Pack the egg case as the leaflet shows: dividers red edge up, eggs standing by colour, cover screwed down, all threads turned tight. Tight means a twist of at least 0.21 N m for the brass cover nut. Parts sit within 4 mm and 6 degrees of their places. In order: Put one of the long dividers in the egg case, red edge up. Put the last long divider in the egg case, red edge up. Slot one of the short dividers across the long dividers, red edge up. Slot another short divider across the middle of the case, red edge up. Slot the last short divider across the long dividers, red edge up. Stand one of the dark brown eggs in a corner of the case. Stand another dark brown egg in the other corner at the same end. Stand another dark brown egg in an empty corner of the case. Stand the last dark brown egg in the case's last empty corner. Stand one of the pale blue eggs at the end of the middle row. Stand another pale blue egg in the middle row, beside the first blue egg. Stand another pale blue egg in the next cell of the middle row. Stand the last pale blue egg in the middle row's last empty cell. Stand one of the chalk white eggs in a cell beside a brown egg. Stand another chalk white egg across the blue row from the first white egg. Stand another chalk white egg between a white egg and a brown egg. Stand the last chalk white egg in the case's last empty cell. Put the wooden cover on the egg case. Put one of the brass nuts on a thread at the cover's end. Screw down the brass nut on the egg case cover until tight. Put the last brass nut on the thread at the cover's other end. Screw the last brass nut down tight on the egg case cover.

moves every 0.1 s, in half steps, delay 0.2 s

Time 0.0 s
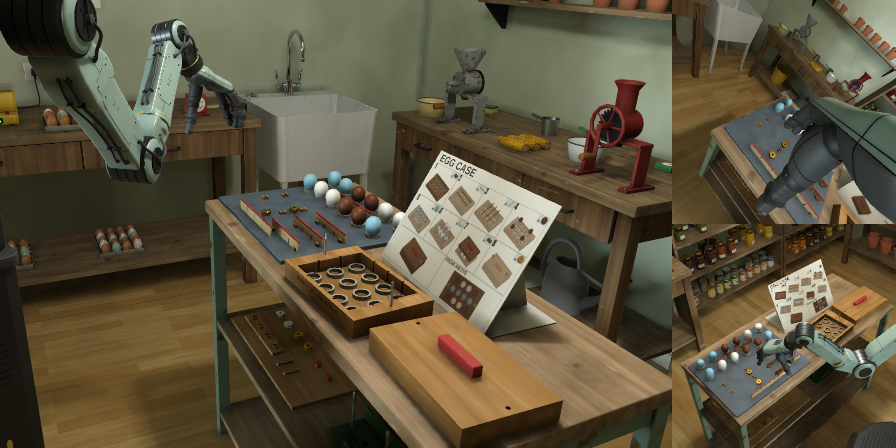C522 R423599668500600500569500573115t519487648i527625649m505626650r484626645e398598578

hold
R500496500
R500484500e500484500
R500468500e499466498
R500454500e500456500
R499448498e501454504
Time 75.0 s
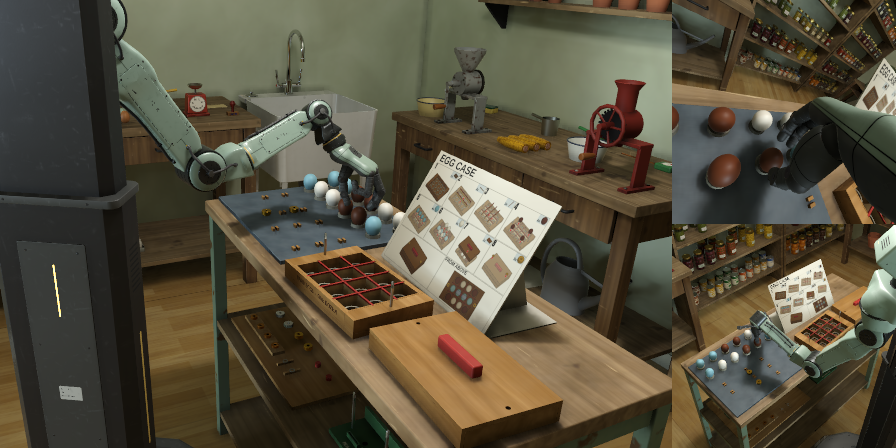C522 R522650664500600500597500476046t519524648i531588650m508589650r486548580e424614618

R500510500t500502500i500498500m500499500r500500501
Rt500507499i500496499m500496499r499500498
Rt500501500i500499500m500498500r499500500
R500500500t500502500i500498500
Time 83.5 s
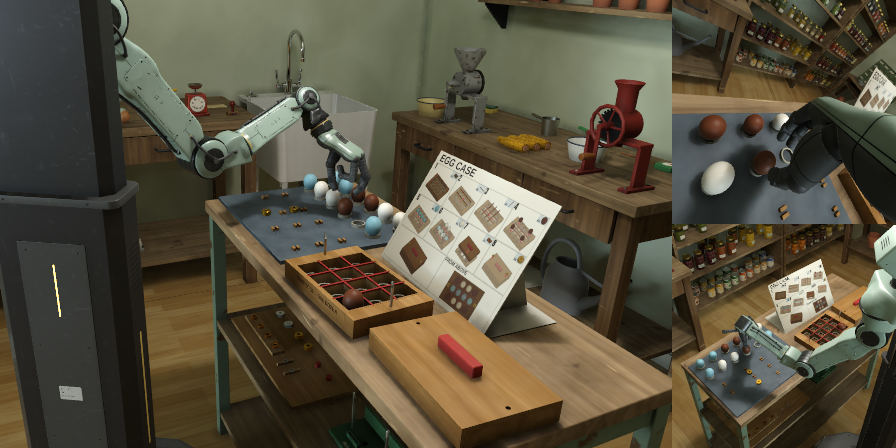C522 R513644682500600500595500468046t519524648i531589650m508589650r486548580e424609629

R500500500
hold
R499504498t500501500i500497499m500498500
R499518498i500498500m500499500
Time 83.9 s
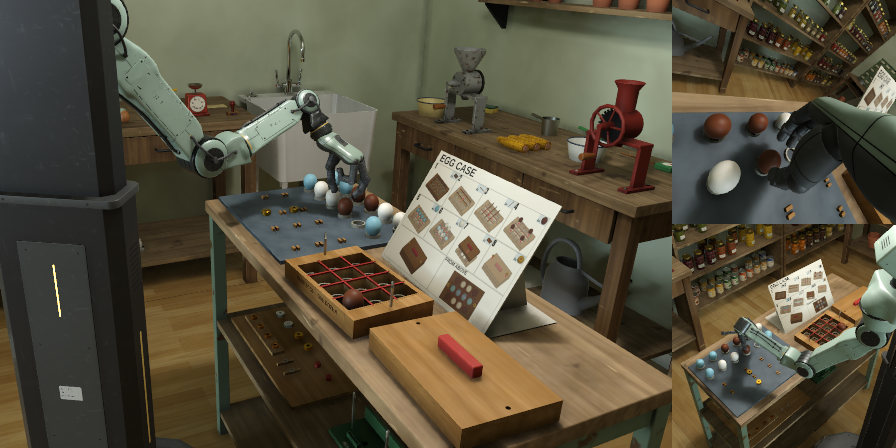C522 R513645682500600500595500468046t519524648i531589650m508589650r486548580e424609629

R499532498t500506499i499496499m500497499r500500498
R499534498t500502500i500499500m500498500r501500500
R500528500t500503500i500499500r500500499
R498520501t500506500i500497500m500497500r500500498
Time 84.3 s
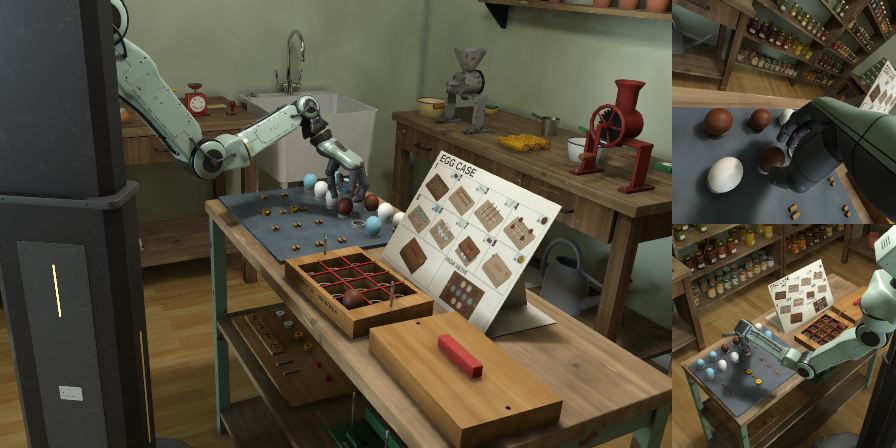C522 R513651682500600500595500468040t520527648i531586650m508586649r487548579e423610628

R498510501t500501500i500498500m500498500r500500501
Rt500502500m500498500r500500501
R499500498t501506499i500496499m500496499r500501498
Rt501511498i499495499m500495499r500500496
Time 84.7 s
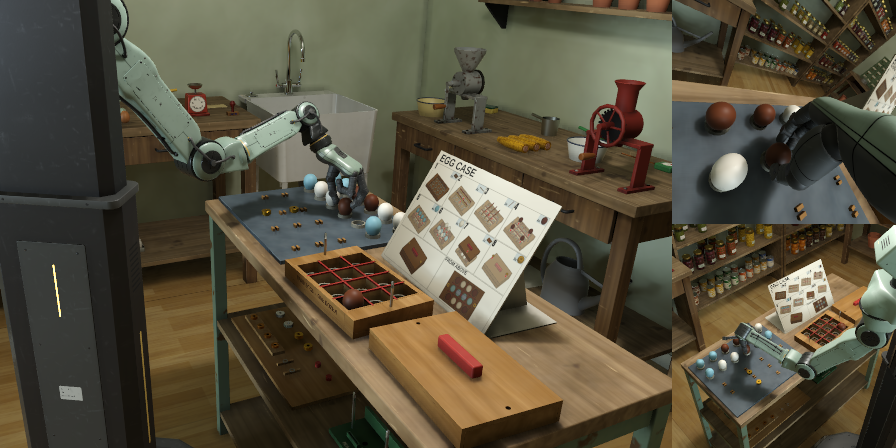C522 R513653682500600500595500468035t519529648i531584650m508584649r487548579e423610628

Rt501509498
Rt500509498i499495499m500496499r500500497
Rt500511498i499493499m500494499r500500497
R500494500r500500497
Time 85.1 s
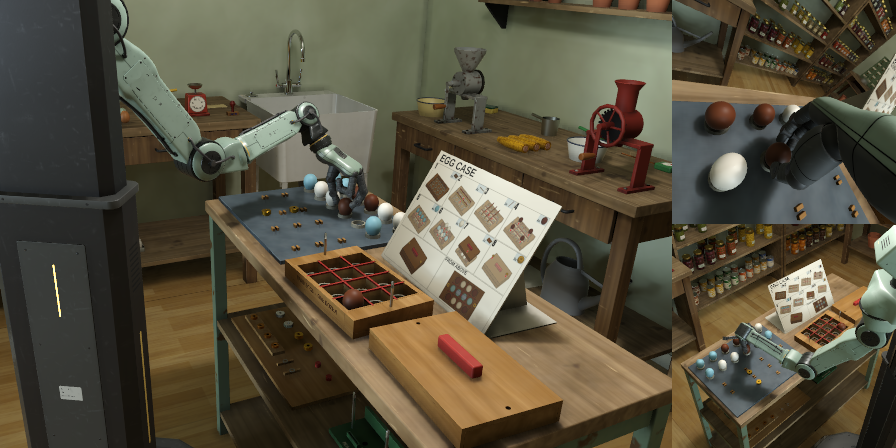C522 R513653682500600500595500468031t520532648i530583649m508582649r487548575e422610628

R500474500t501512497i500493499m500493498r500501497
R501450497t501514497i500492499m500493498r500501497
R503428489r500501497
R506422471r500501497
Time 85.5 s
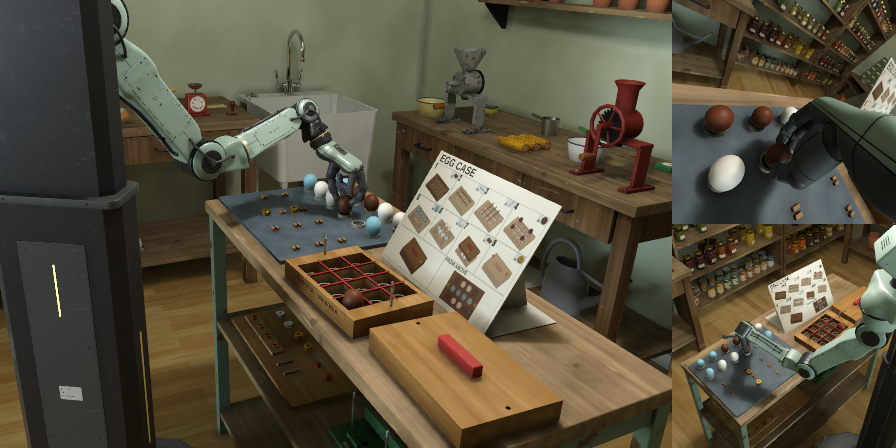C522 R513648682500600500595500468030t519532648i531582650m508581650r487549571e423610628

R513440441
R518468417
R520488402r500501499
R521496399498498501500
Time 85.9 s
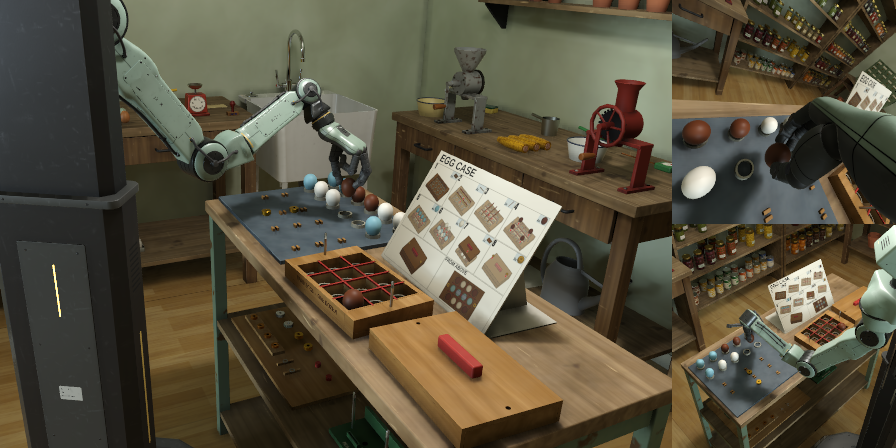C522 R516635670500600500595500468030t519532648i531581650m508581650r487550568e425611624

R521500399
R522500401
R522500401500500500500
R521500399
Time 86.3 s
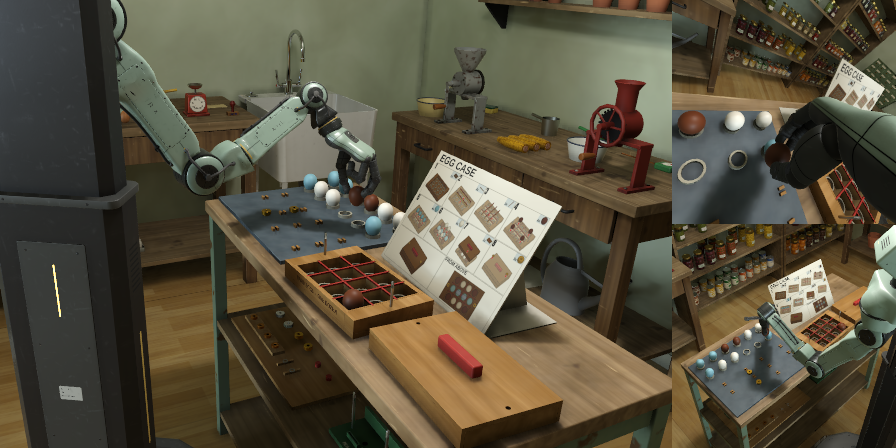C522 R521635647500600500595500469030t519532648i531581650m508581650r486551567e424616613

R521500399
R520500402498498501500
R520498402
R522498401
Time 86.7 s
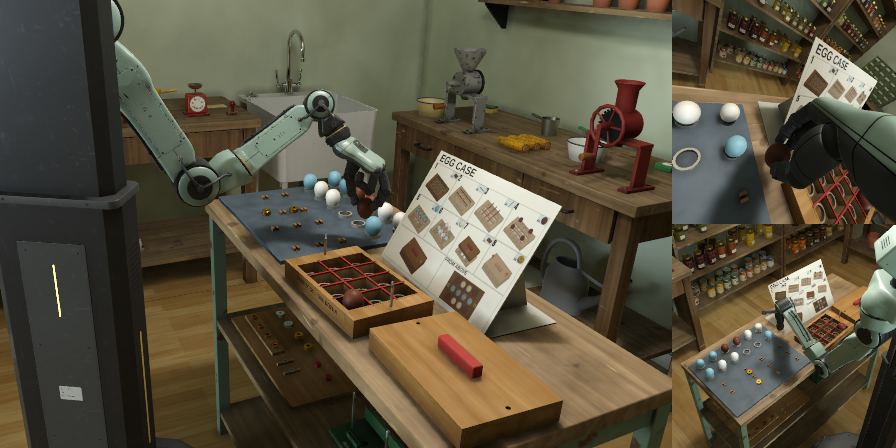C522 R525635625500600500595500470030t519532648i531581650m508581650r486551567e424618603

R521500399499500498500
R521500399
R520500402
R520500402
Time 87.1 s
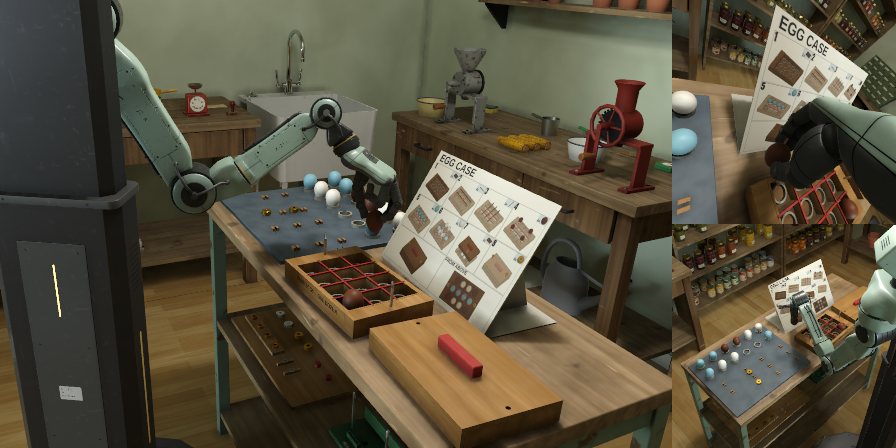C522 R530635600500600500596500471030t519532648i531581650m508581650r486551567e425619594

R522500401500498500500
R522498401t502514497i498492498
R521498399
R521498399497500499500
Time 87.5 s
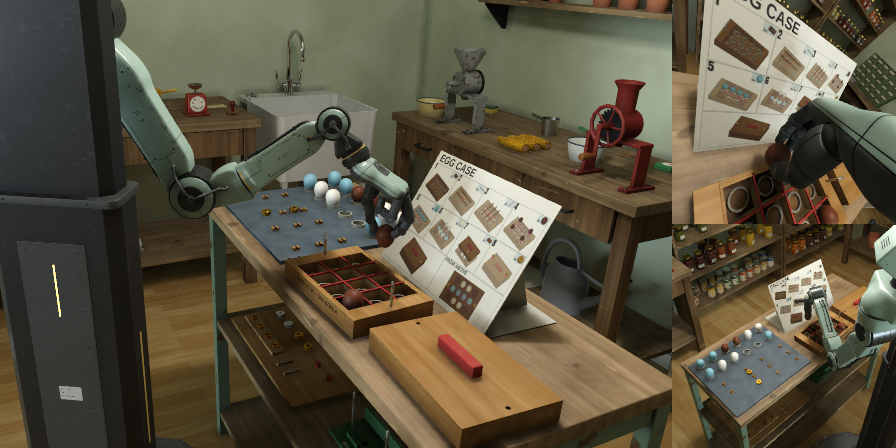C522 R534635581500600501596500472030t519532648i531581650m508581650r486551567e428617585

R520500402497498499500
R516504411
R512522438
R508540464
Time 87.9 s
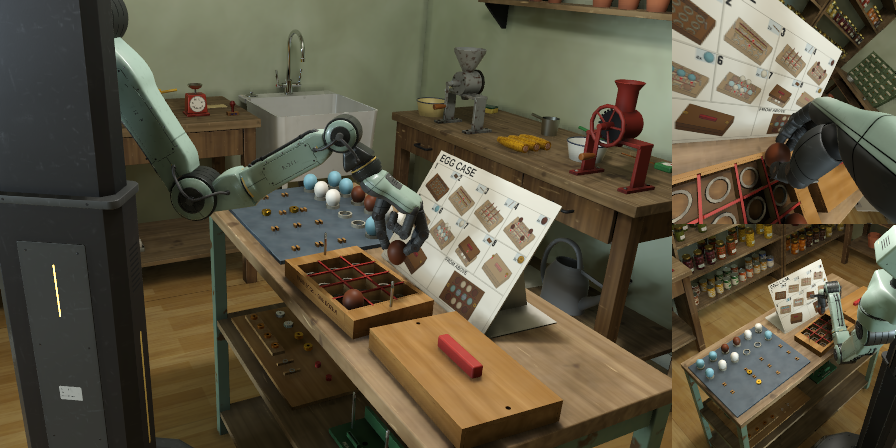C522 R539635559500600500596500473030t520532648i531581650m508581650r486551567e432615576

R502540485
R499530498
R499516503
hold
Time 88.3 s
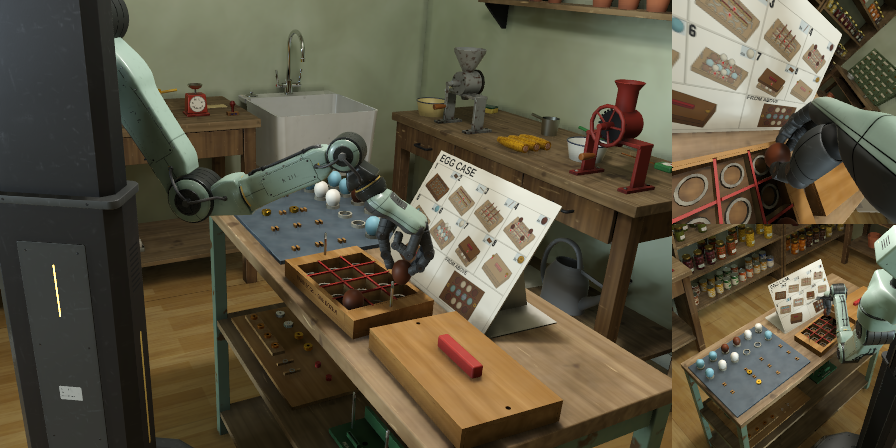C522 R540643554500600500596500473030t520532649i531581650m508581650r486551567e431615575

R500500500
hold
R500504500
R500518500
R498532501
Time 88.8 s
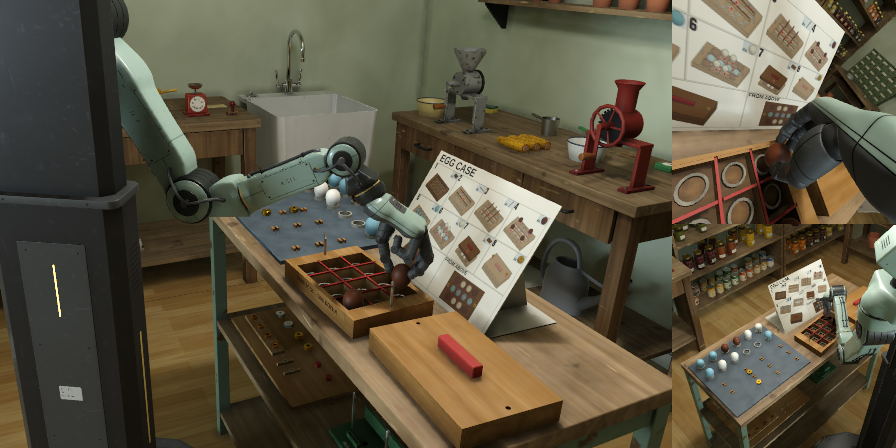C522 R540644554500600500596500473030t520532649i531581650m508581650r486551567e430616575

R498536501
R500530500t501510498i499494499m500495499
R500520500t500503500i500498500m500499500
R499510498t500499500i500501500m500501500
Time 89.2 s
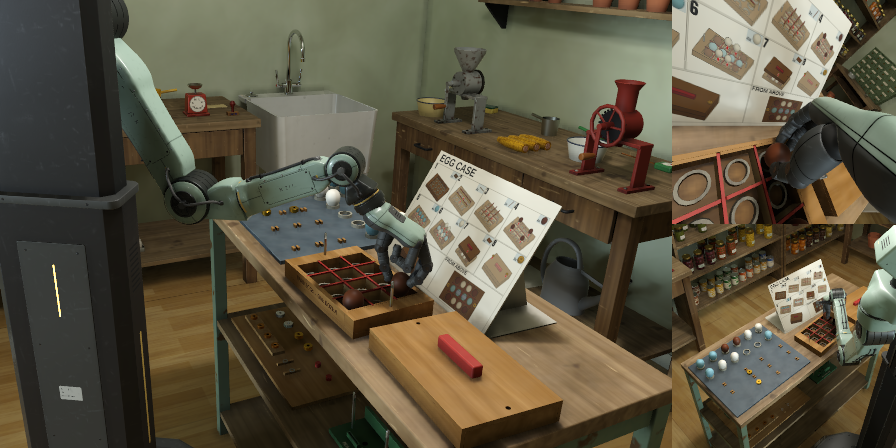C522 R540651554500600500596500473030t520532649i531581650m508581650r486551567e428617575

hold
R498502501i500501500m500501500
Rt500499500i500501500m500501500
Rt500497500i500504500m500504500
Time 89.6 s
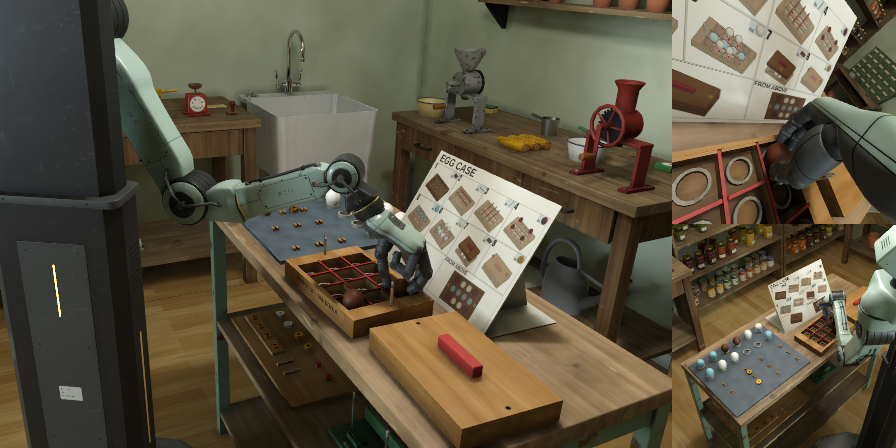C522 R540653554500600500596500473033t520530649i531583650m508582650r486551567e428617575

Rt500492500i500507500m500508500r500499504
R500498500t500493500i500508500m500506500r500499506
R500478500t500496500i500506499m500503500r500499506
R499454504i500501500r500499507
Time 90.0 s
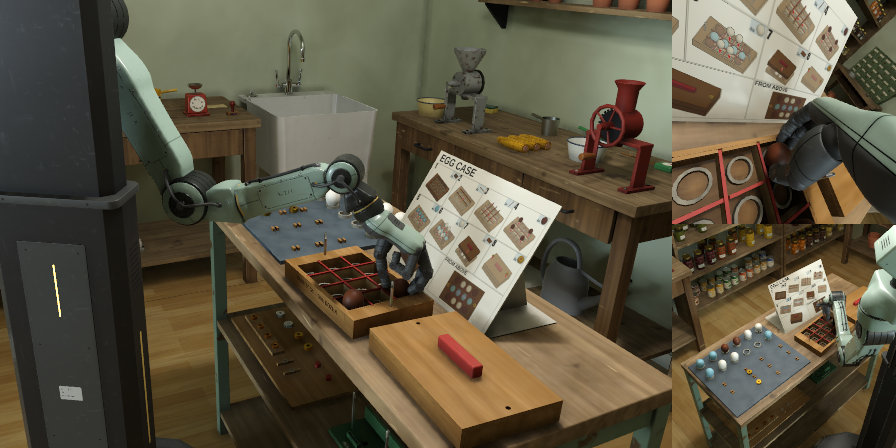C522 R540653554500600500596500473043t520526649i531588650m508588650r487551569e428617576

R494448533i500498500m500499500r500499506
R487456565501498502500r500499505
R482474589501496502500
R480490603
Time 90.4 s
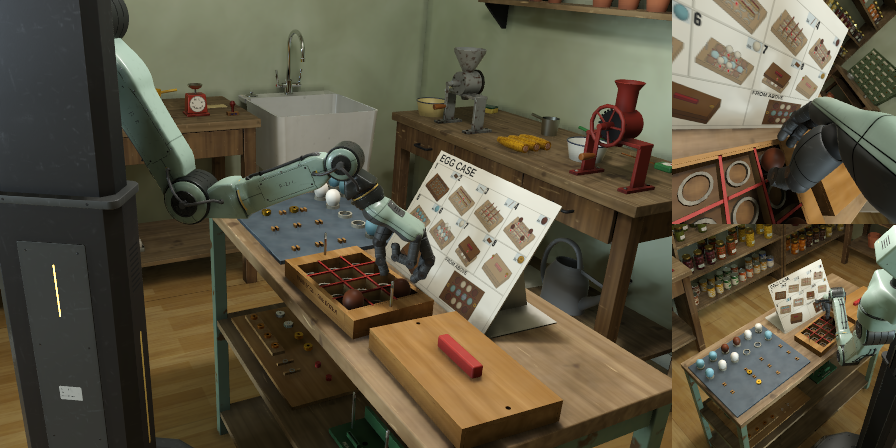C522 R539644559500600500596499473047t519523649i531590650m508589650r487549578e429617578

R478500605500498500500
R478500605500496500500
R478500605
R480500605503498501500
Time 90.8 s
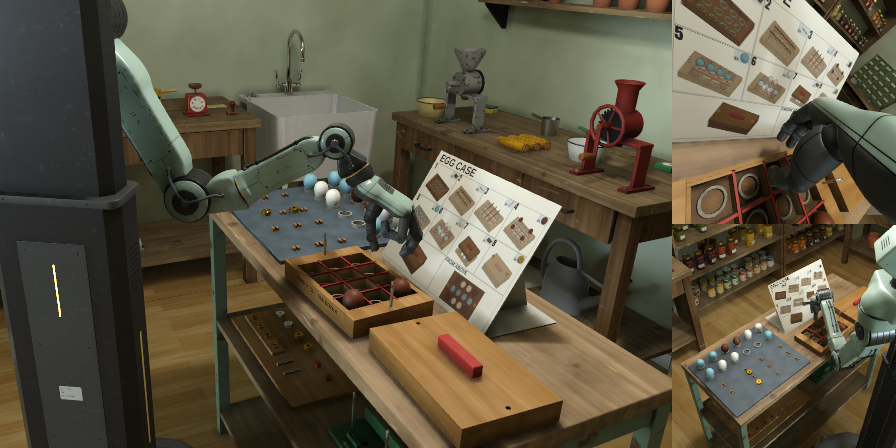C522 R534642581501600499597499475047t519523649i531589650m508588650r487549579e424619586

R483502606503496501500
R485500607
R487500607500498500500
R489500606500496500500
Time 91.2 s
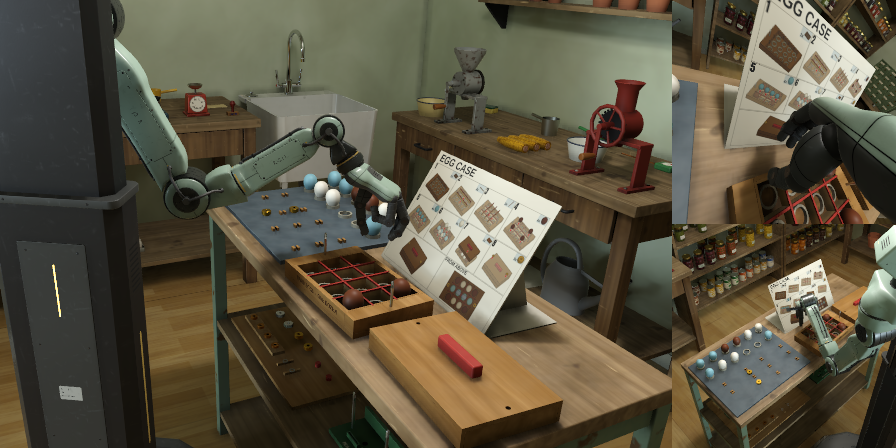C522 R530642608500600500597500477047t519523649i531589650m508588650r487549579e422620595

R493500607
R495498606503496501500
R498498607
R502500606500498500500
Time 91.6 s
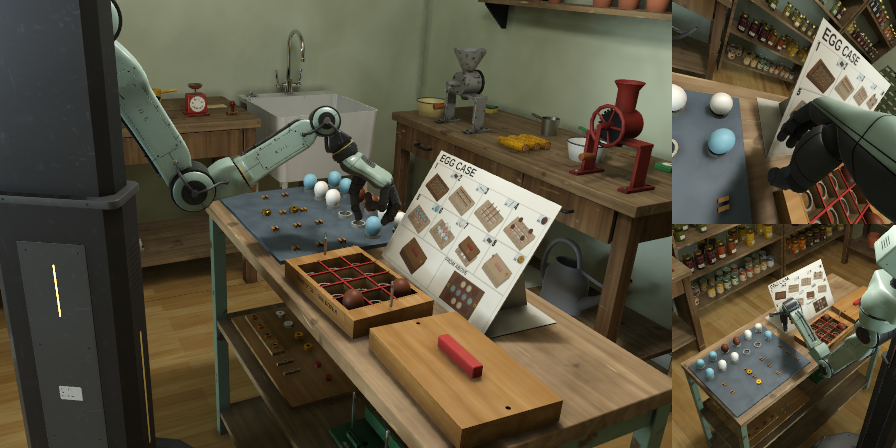C522 R528642629500600500598500479047t519523649i531589650m508588650r487549579e424618604

R504500608500496500500
R506500607
R508498606502498499500
R508498606502496499500
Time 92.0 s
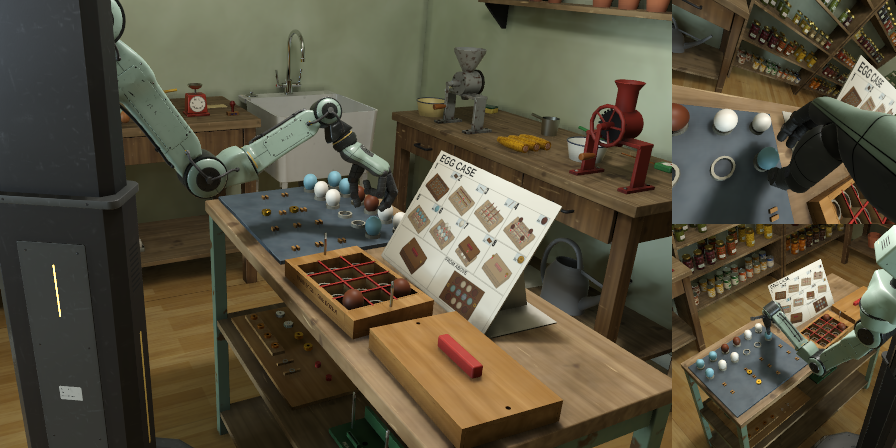C522 R529642653500600499598500481047t519523649i531589650m508588650r487549579e429612615

R507498605
R509500602501496497500
R508500592
R507502575
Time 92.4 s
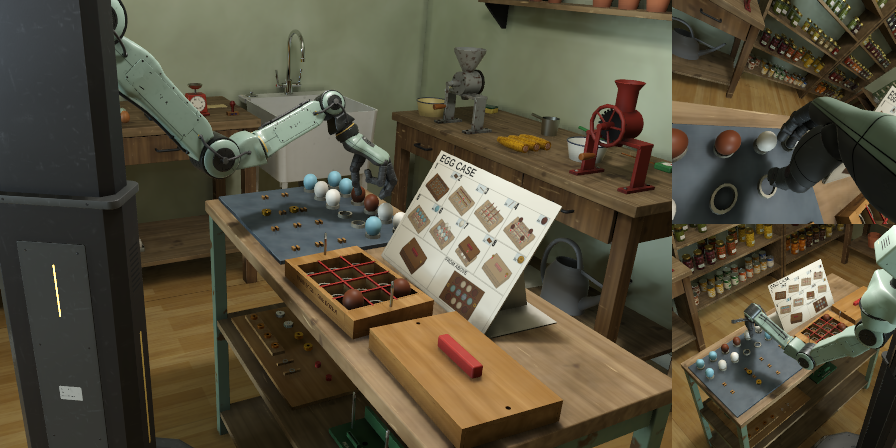C522 R531642676499600500599500483047t519523649i531589650m508588650r487549579e434603628

R505510549502498499500
R501518525
R502516508
hold
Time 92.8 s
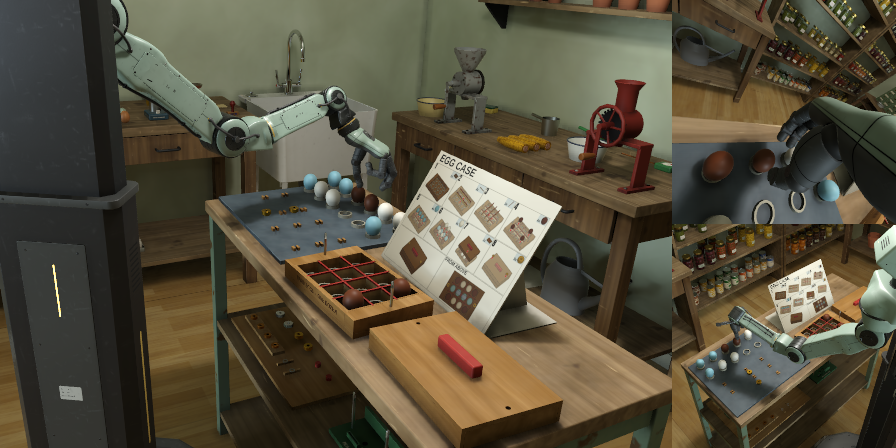C522 R532644691500600500599500485047t519523649i531589650m508588650r487549579e437596635

hold
hold
R499516498t500501500i500498500m500498500
R499532498t500502500i500499500m500499500
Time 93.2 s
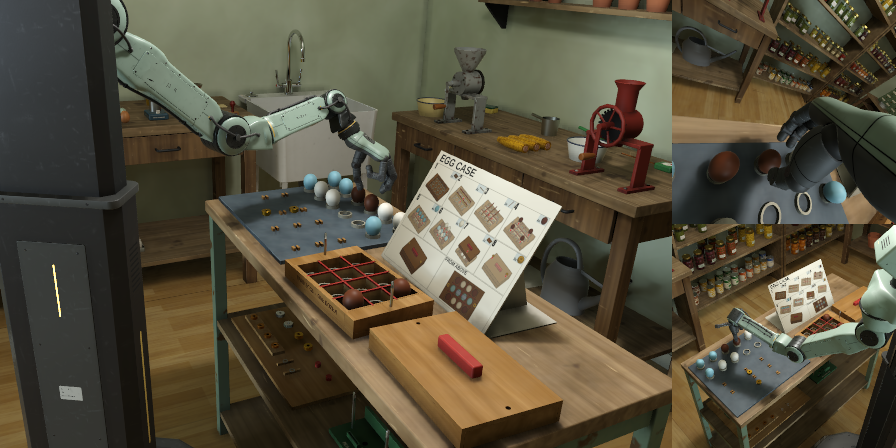C522 R532645692500600500599500485047t519523649i531589650m508588650r487549579e437596635

R500536500t500507499i500496499m500497499r500500499
R500530500t500503500i500497500m500497500r500499500
R500520500t500501500i500499500m500499500
R500510500t500504500i500498500m500497500r500500499
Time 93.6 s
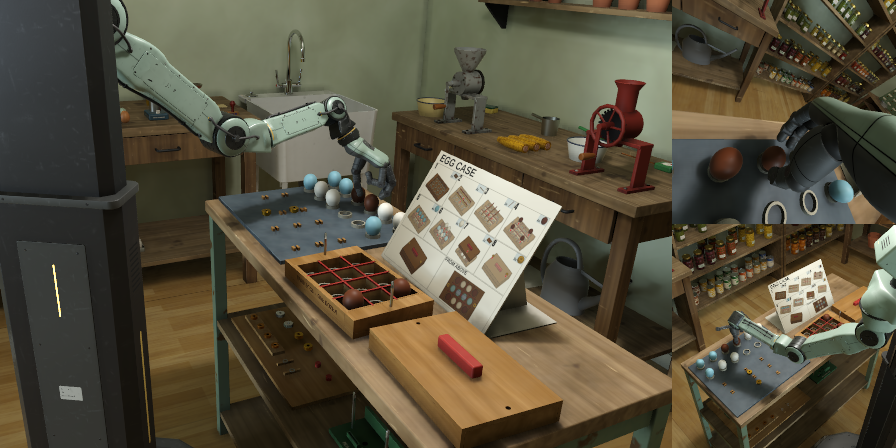C522 R532652692500600500599500485039t520528648i531586650m508586649r487549579e437597635

Rt500501500i500498500m500499500r500500501
Rt500505499i500497499m500497499r500501500
Rt500499500i500499500m500500501r500500501
Rm500500501
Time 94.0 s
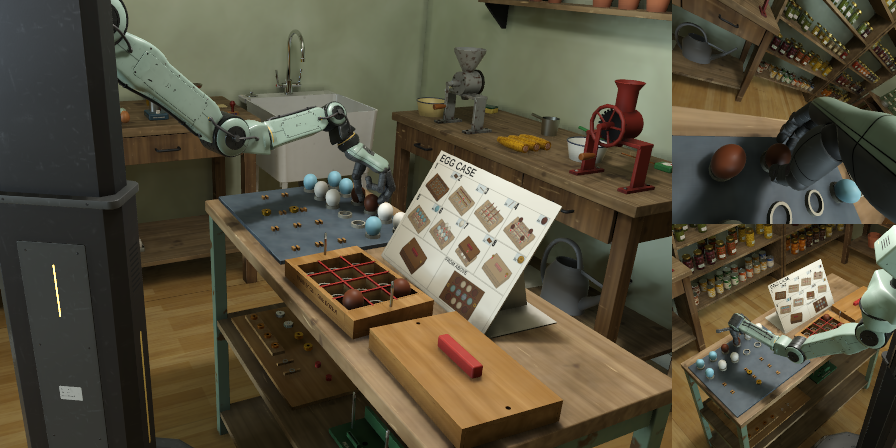C522 R533653692500600500599500485036t520529648i531584650m508584650r487548579e437597635

Rm500499501
Ri500496500m500495499
Rm500494499
Ri500496500m500494499
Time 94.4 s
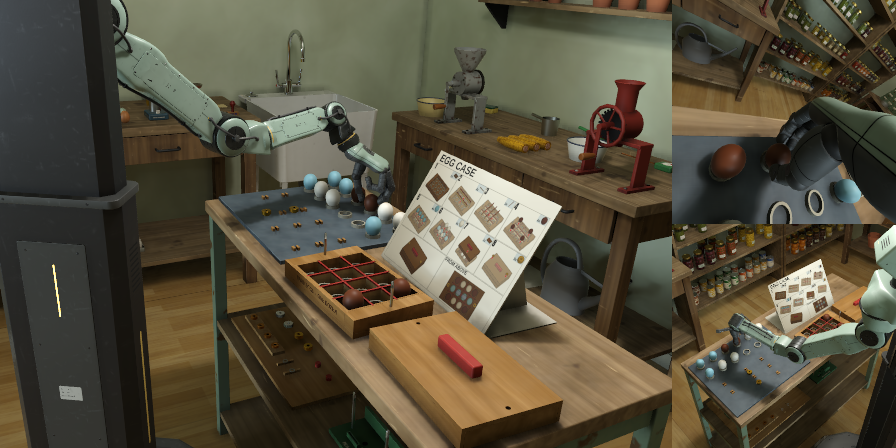C522 R533653692500600500599500485035t520529648i531583650m508583650r487548580e437597635

Ri500496500m499500500
Ri500496500m500501500
Rt500503500i499500500m500499500
Rt500509499i499498499m500495499r500500498
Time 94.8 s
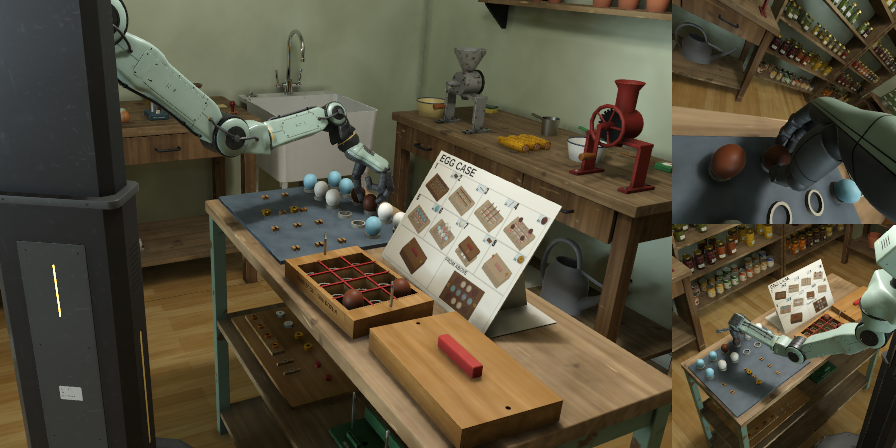C522 R533653692500600500599500485033t520527649i531579650m508579650r487548580e437597635

R500498500i499497499r500500496
R500478500
R499450498t501508498i500496499m500495498r500500496
R498422494t501510498i500495499r500500497
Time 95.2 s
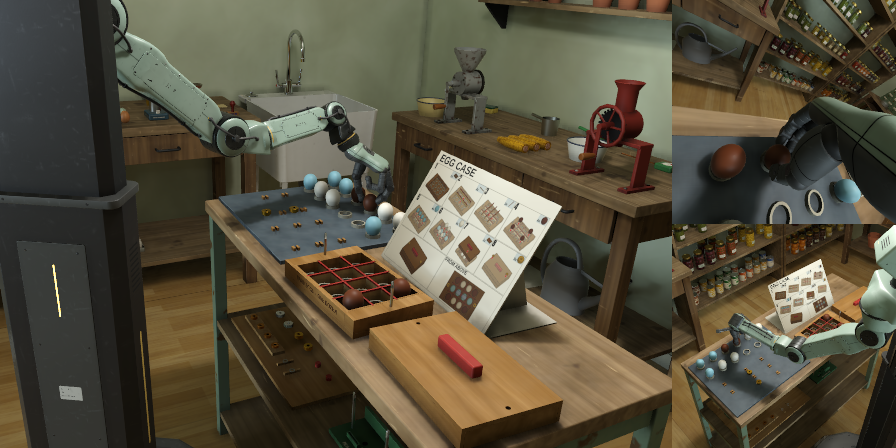C522 R532653691500600500599500485031t519529649i530579650m508578650r487548577e437597635

R496408487t501511498m500494498r500500497
R489406470t501512497i499494498r500501497
R483414451t501513497i499493498m500493497r500501497
R475436428499502503500t501514497r500501497
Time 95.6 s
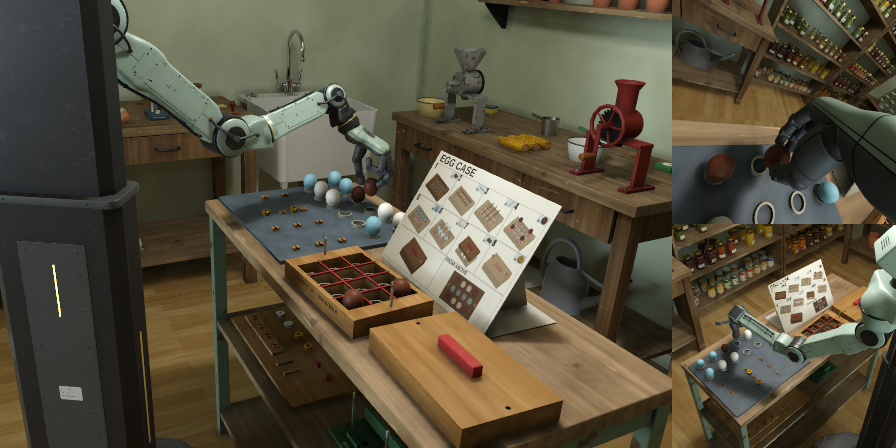C522 R532635689501600501599499485030t520530649i531579650m508578650r487548573e437598634

R471456413499504503500r500501497
R468478403498504501500
R467492399498504501500
R466500397499504503500m500492497r500502499
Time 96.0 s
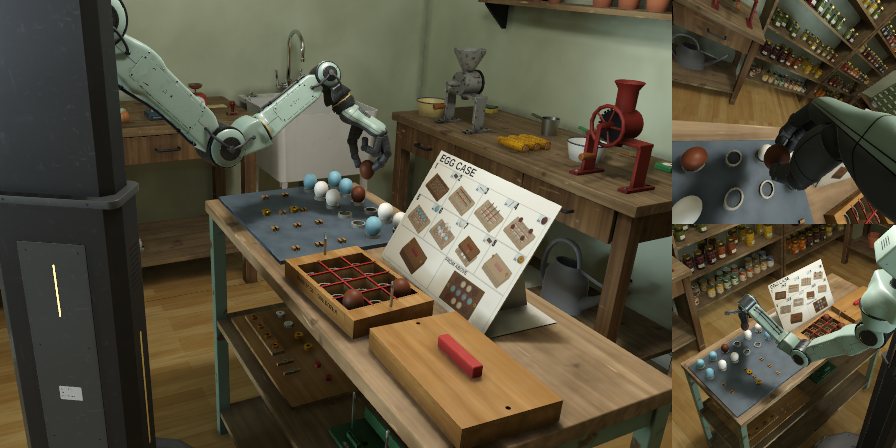C522 R526622673501600501599499483029t520530648i531579650m508578650r487550569e433606625

R467500399499504503500
R465502400
R465502400499504503500
R467502399
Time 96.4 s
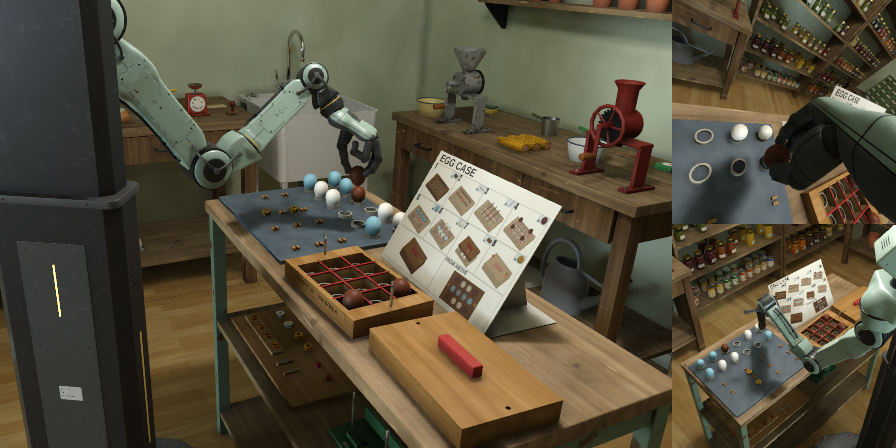C522 R518622651501600501598499481029t520530648i531579650m508578650r487552568e426615613

R467500399498504501500
R466500397
R466500397499504503500
R465502400499504503500
